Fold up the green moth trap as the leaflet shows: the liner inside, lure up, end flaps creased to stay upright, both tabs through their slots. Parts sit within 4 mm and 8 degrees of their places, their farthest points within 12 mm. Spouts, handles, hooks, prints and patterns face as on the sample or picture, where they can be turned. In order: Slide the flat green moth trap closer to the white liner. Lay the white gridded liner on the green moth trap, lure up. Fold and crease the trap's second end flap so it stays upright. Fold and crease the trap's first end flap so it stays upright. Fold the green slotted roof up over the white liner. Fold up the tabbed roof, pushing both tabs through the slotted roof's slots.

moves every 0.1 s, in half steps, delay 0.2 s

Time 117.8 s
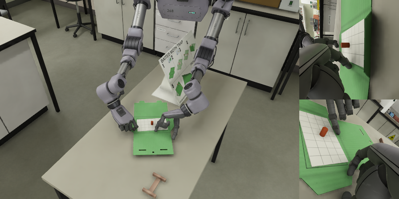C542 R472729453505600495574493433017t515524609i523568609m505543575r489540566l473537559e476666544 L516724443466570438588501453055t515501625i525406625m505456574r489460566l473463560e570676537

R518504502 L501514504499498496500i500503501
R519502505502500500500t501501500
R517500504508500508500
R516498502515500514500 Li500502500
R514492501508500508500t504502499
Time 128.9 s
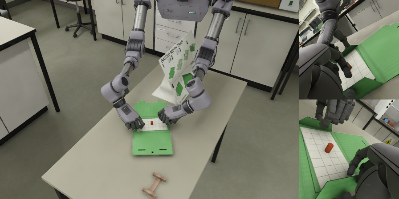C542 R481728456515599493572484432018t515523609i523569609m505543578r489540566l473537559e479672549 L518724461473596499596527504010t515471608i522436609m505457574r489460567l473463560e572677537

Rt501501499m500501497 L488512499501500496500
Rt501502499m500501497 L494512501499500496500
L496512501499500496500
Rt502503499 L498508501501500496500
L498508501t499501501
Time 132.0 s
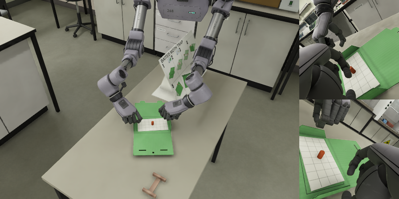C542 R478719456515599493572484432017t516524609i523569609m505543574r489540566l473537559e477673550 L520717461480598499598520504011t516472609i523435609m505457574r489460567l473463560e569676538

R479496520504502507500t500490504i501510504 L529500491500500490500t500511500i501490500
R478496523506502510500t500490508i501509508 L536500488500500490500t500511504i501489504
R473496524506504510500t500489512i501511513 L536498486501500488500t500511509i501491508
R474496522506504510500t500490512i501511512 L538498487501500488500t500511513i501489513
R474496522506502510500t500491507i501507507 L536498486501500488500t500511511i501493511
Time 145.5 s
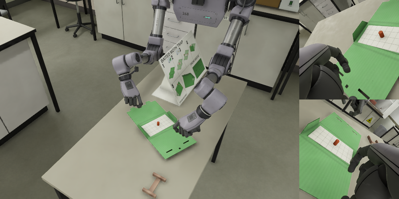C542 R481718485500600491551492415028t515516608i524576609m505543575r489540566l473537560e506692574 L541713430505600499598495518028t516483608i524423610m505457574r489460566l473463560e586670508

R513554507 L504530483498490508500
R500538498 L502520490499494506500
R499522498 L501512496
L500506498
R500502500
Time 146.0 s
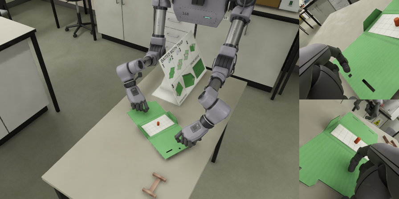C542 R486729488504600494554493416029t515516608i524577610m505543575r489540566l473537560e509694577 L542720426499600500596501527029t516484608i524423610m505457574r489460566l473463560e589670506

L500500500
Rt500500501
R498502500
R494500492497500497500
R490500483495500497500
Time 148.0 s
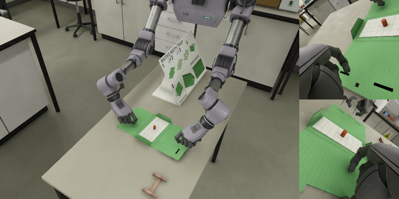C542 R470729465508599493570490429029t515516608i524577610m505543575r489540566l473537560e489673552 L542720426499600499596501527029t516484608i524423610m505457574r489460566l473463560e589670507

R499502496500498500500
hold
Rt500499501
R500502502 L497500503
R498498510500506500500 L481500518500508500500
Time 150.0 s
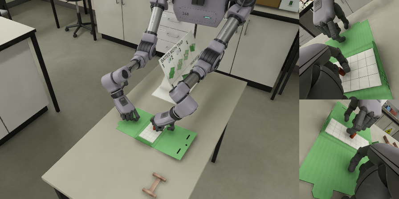C542 R473729472503600496568495427028t515517608i524576609m505543575r489540566l473537560e493680558 L513726452500600500598500478029t516484608i524423610m505457574r489460566l473463560e572666514

Rt501499501 L494500490
L494500492
L497500495
Rt500499501
hold
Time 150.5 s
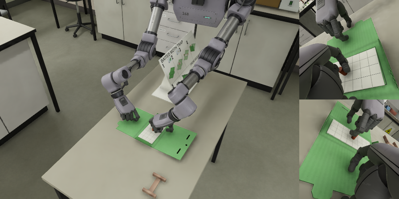C542 R473729471503600496568495427029t516516608i524577609m505543575r489540566l473537560e493680558 L512726450500600500598500478029t516484608i524423610m505457574r489460566l473463560e571661511

hold
L504498507
L510494509
L526484496500498500500
L544476474500494500500
L559478453500482502500
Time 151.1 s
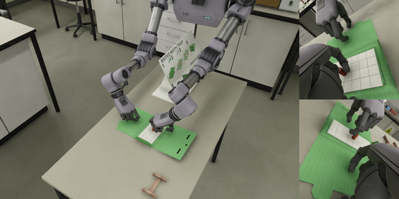C542 R473729471503600496568495427029t516516608i524577610m505543575r489540566l473537560e493680558 L513726451500600500598500478029t516484608i524423610m505457574r489460566l473463560e571664512

L565490444501472504500
L567496438501466504500
L565494436499464504500
Rt500499501 L562494439499464506500
L564500441501464506500
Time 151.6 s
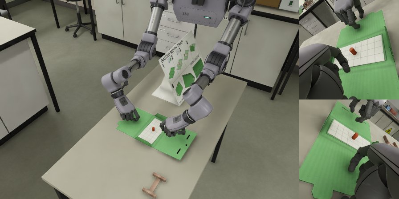C542 R473729472503600496568495427029t516516608i524577610m505543575r489540566l473537560e493680558 L527722439497600500600503496029t516484608i524423610m505457574r489460566l473463560e581668509

L553516451501470504500
L538530464500476502500
L519530482
Rt499499501 L505522495
hold
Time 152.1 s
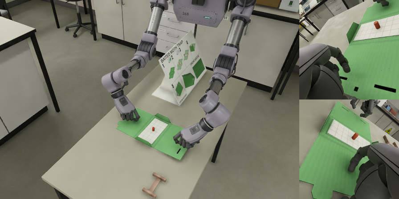C542 R473729471503600496568495427029t516516608i524577610m505543575r489540566l473537560e493680558 L540724425494600499597507524029t516484608i524423610m505457574r489460566l473463560e590669506

hold
L500502502500498500500
hold
L500500502500500500500
Rt500499501
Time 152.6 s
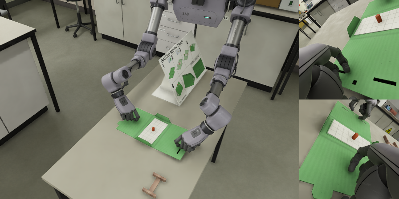C542 R473729472503600496568495427029t515516608i524577610m505543575r489540566l473537560e493680558 L541727425493600498596507526029t516484608i524423610m505457574r489460566l473463560e590669505

R507504498 L493500502
R512504495 L488502507
R515504491 L485502509
R514504493t500500501 L489502510500500498500
R510500494503500503500 L493500504501500496500
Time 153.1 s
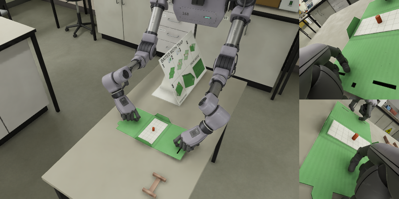C542 R474729471503600496568495427030t515516608i524577610m505543575r489540566l473537560e494680557 L539727426493600498596507526029t516484608i524423610m505457574r489460566l473463560e589669506

R509494496507500506500t500501501 L495496503501500494500
R507488496508500508500t501502500 L498490501502500492500
R505482497507500506500 L495486503502500492500
R505478497t501504499 L493480504501500494500
R507474496497500497500 L491472504t502499499
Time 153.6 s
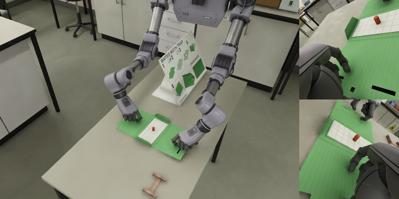C542 R475728470499600501568501427032t514514610i524577610m505543575r489540566l473537560e496679555 L538726426498600499597503526029t514485609i524423610m505457574r489460566l473463560e587669506

R510472494493500494500t501505498 L490468506500500502500t503498499
R510470494494500492500t502505498 L490466508501500506500
R510472492494500492500t502506498 L487468509500500508500
R510476492495500495500t502506498 L487472509498500508500
R510486494497500497500t502506498 L490482508t504497499
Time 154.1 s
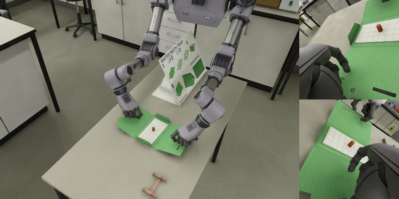C542 R476722470501600499568499427031t515514610i524577610m505543575r489540566l473537560e497679555 L537719427498600499597502525030t514485609i524423610m505457574r489460566l473463560e586669507

Rt501506498
R507500498499500498500t501506498
Rt501506498 Lt504497499
Rt501506498
R507502496t501504500i500502502 L495506503t505499501i500498502
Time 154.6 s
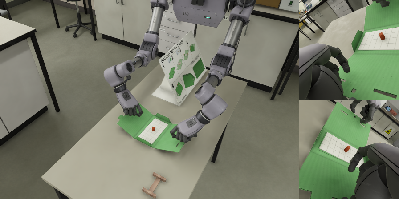C542 R477718469503600497568496427030t515515609i524577610m505543575r489540566l473537560e496679556 L536715428495600498597505525029t514484608i524423610m505457574r489460566l473463560e586670508

R502512499t501501505i500506507 L500516500t505503507i500494507
R498522501t501495513i500507510 L507528496501498502500t505509513i500493510
R490524508499500498500t502491516i501510513 L516532494t505512515i500490513
R481516512497500497500t502489512 L522524493499498504500t504510510i501490509
R465498516498500500500t500490504i501507505 L536502496500502500500t499507504
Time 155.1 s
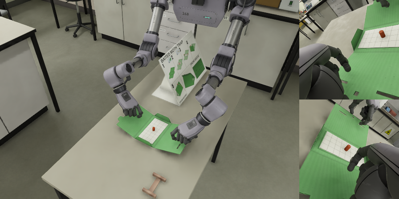C542 R477721469503600496568495427037t515511618i524584619m505543575r489540566l473537560e495680556 L537718427495600499597505525040t518492618i524416619m505457574r489460566l473463560e588670507

R453480524502500500500t499494499 L550484504503504497500t496503500i500497501
R439472532505500503500i500503500 L565474505503504495500t495501499
R429478538507500504500 L574480500504504493500
R430502541505500505500 L571504486502504492500
R442524535505500505500 L558526475499502494500
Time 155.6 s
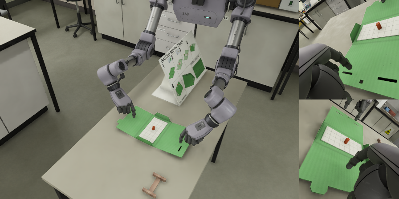C542 R467719475503600497568495427053t516500625i525593626m505543575r489540566l473537560e489680559 L547717427496600500597504524053t516500625i525407626m505457574r489460566l473463560e594673508

R466532523 L536532480
R488524507 L514524493
R498514501 L500512498
hold
hold
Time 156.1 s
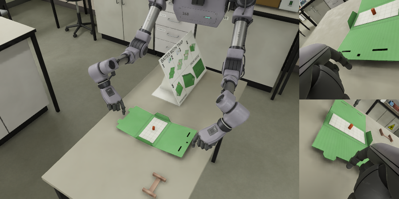C542 R455723482500600500568500427055t516499625i525593626m505543575r489540566l473537560e481679563 L560721424500600500597500522054t515500624i525407626m505457574r489460566l473463560e600672504

hold
R501506496500496500500 L503508515500496500500
R499512494500494500500 L504516526500492500500
R503510495500494500500 L500518525
R507504498 L495508513
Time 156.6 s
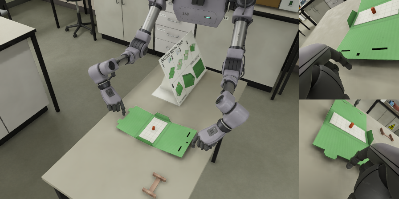C542 R455724481500600500569500428055t516499625i525593626m505543575r489540566l473537560e481678562 L560723425500600500597500524054t515500624i525407626m505457574r489460566l473463560e601675508

R510500492 L491500504
R510498492 L488496505
R509490496 L488476507
R505480497499500498500 L488454507
R505474497 L482438508
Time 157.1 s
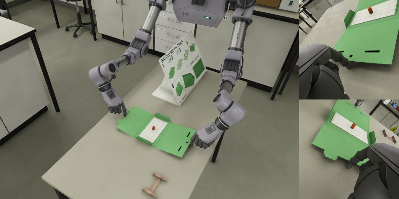C542 R457725480500600500571500429055t516499625i525593626m505543575r489540566l473537560e482678561 L558724428500600500597500526054t515500624i525407626m505457574r489460566l473463560e600677510

R505472495497500497500 L477438511
R510474494i500503500 L471438518i500497499
R510476494499500498500 L464440522
R512476493499500496500i500505500 L455446526501500502500
R512476493 L450452529503502503500i500496499
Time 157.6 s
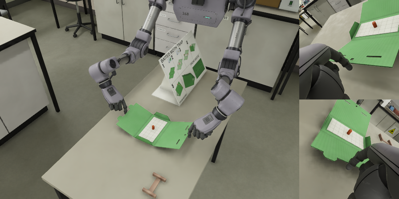C542 R458718479502600499571498429053t516499625i524590626m505543575r489540566l473537560e482678561 L553708431500600500597500526052t515500624i524409626m505457574r489460566l473463560e595677511

R514478493499500498500i500506499 L445462532505502505500
R514482493497500497500 L442474533506500508500i501495500
R514484493497500495500i500506499 L440484535507500512500
R512486493i500505499 L440496535512500519500
R513486491499500498500 L442508533514500526500
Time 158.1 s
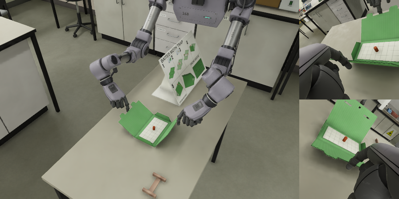C542 R461713477504600497570495429054t516499625i525593626m505543575r489540566l473537560e483678560 L541698438496600502597503526054t515500624i525406625m505457574r489460566l473463560e587676514

R512488493499500498500i500503499 L450516529518500529500i500501500
R512490495499500496500 L454522528517500531500
R510492494i500501499 L459526523516500529500i500501500
R507494496499500498500 L466530521515500524500
R507496498i500500499 L471526516512500519500
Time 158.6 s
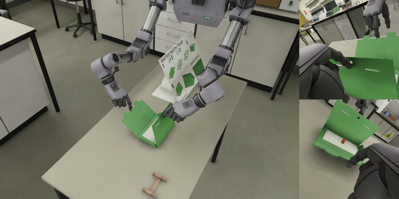C542 R465710475508600496570492429056t516499625i525596625m505543575r489540566l473537560e484677559 L524701448472595516593523528054t515500624i525405626m505457574r489460566l473463560e586679519

R505498497 L478522513507500514500i500501500
R505498497i500501500 L485516509504500509500
Ri500501501 L492510506
hold
Ri500499501
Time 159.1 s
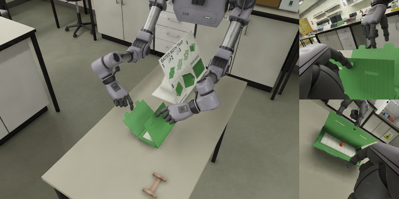C542 R466709475508600495570491429055t516499625i525594625m505543575r489540566l473537560e485677559 L518706451460589523590533530054t515500624i525405625m505457574r489460566l473463560e587681520

hold
Ri500498500 Li500501500
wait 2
R498502501
L500502500
R500500502 Li500501501
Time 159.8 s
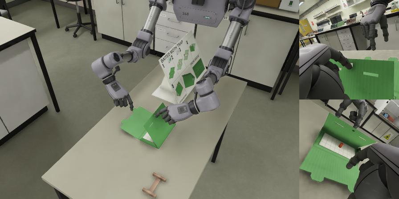C542 R466709475508600495570491429054t516499625i525593626m505543575r489540566l473537560e485677559 L518706452459588523589533530054t515500624i525406625m505457574r489460566l473463560e587681520

hold
hold
R486518507503500505500
R471540516506500510500
R471562520507500512500
R478568513506500510500 Li500501499
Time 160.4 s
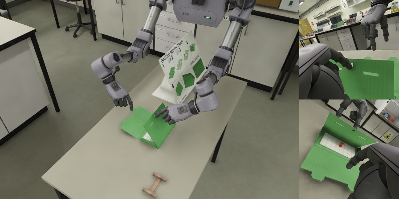C542 R465710475507600496570492429054t516499625i525593626m505543575r489540566l473537560e485677559 L518706451459588523589533530054t515500624i525407626m505457574r489460566l473463560e587681520

R493556504 L500500500
R505530497498500500500
R512512493497500497500
R512504493497500495500
R510494494495500495500
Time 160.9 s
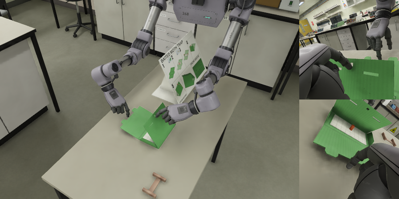C542 R461724478502600499571498429054t516499625i525593626m505543575r489540566l473537560e485678560 L518706451459588523589533530053t515500624i525408625m505457574r489460566l473463560e587681520

R507484496496500493500
R509476496496500493500i500501500 Li500499500
R512468493496500493500
R519462490496500493500i500502500
R524462487496500493500 Li500499501
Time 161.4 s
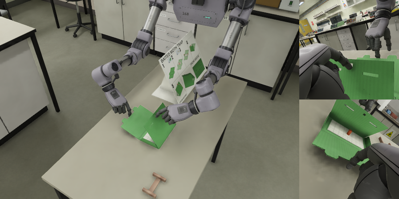C542 R463721476507600496570492429054t516499625i525592626m505543575r489540566l473537560e484678560 L518706452459588523589533530053t515500624i525408625m505457574r489460566l473463560e587681520

R529464484498500493500
R531466481499500496500
R534470479497500495500i500503500
R533476481497500495500
R531484483497500495500i500506499 Li500498499
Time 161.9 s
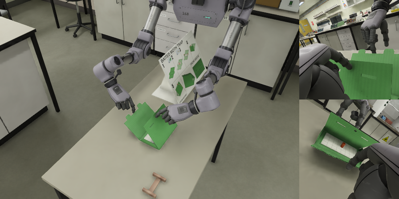C542 R470712473512599493570487430053t516499625i524591626m505543575r489540566l473537560e486678559 L518706451459588523589533530053t515500624i525407626m505457574r489460566l473463560e587681520

R526488486499500496500
R515494491
hold
hold
hold
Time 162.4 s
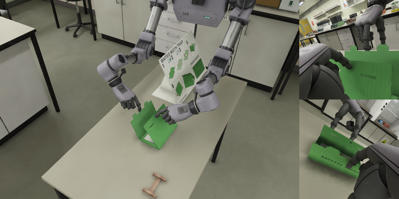C542 R477707469516598491569483430055t516499625i525594626m505543575r489540566l473537560e490677556 L518706451459588523589533530054t515500624i525407626m505457574r489460566l473463560e587681520

R504502501500502500500 L511508490500502500500
R506502499500504502500i500501500 L521518482500504500500
R509502498 L530524478500504500500
R507500496500502500500 L532528479
R507498496i500500499 L534532479i499507501
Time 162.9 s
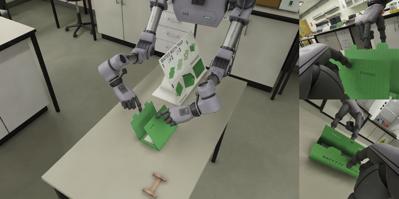C542 R478708469515598491568483429055t516499625i525595626m505543575r489540566l473537560e491678557 L520708449459588524590535527057t515500624i525400624m505457574r489460566l473463560e590680517

R512496493499500498500 L533534481i499513503
R517496490497500495500i500500499 L533534483i498519504
R519496488496500493500 L530534487i497526505
R521496489496500493500i500501501 L527534490i497531506
R521498491496500493500 L525534492i496537506
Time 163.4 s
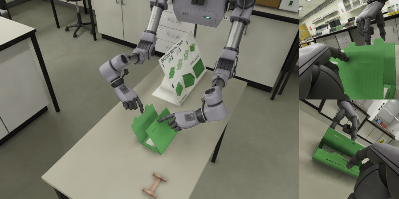C542 R480707467517598490567481428054t516499625i525593625m505543575r489540566l473537560e492678556 L525711446456587524589538526064t515500624i527386620m505457574r489460566l473463560e594679514

R518500494496500493500 L522532493i496542506
Li495547506
R506502499500500500500 Li495551505
Li495554504
hold
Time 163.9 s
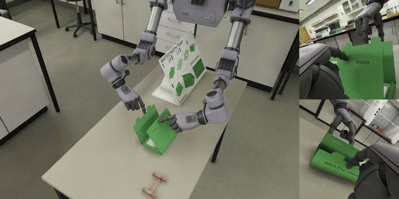C542 R482706465521597487566475429054t516499625i525593626m505543575r489540566l473537560e493678556 L526712445455586524589540524065t515500624i527385619m505457574r489460566l473463560e596678513

hold
Ri500501499
R508500500
R513500499
R515502499i500502500
hold
Ri500502500
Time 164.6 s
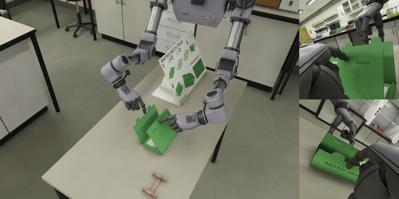C542 R483706465521597487566476429054t516499625i525593625m505543575r489540566l473537560e494678556 L525712445455586524588540524064t515500624i527386619m505457574r489460566l473463560e596678512

Ri500502500
hold
R503504497502500500500 L519526496
R499506494503500505500 L513518497
R496508491504500507500 L507508496
R496510491504500507500 L503502495
R496510493505500505500 L503500497
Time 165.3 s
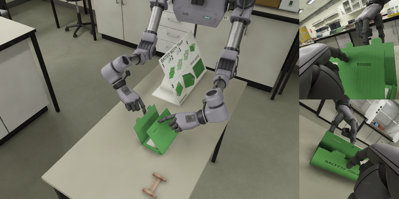C542 R482707464519597488567478429055t516499625i525594626m505543575r489540566l473537560e494678555 L525711444455586524589539525062t515500624i526390621m505457574r489460566l473463560e595678512

R499508498503500505500 L500502502
R500504500 L500502502
L499502504
L501506506i498523497
Ri500500499 L504510507i498518498
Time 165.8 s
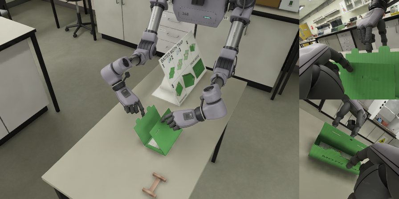C542 R481709463515598491568483428055t516499625i525594626m505543575r489540566l473537560e494675552 L522706443457587524589537527050t515501624i524415626m505457574r489460566l473463560e592676512

Li499512498
Li499509499
Ri500501500 Li499506499
Li500504500
Li500501500
R499504506 Li500499500
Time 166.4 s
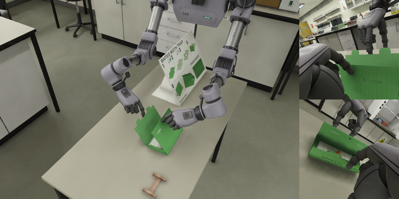C542 R481709463515598491568483428054t516499625i525593625m505543575r489540566l473537560e494675552 L522705443458588524589535528047t515501624i523420626m505457574r489460566l473463560e591676512

R497504505i500501501 L501512506i500498500
R497502505 Li500496500
R498500501 Li501495500
Ri500501500 Li501494500
Li501493500
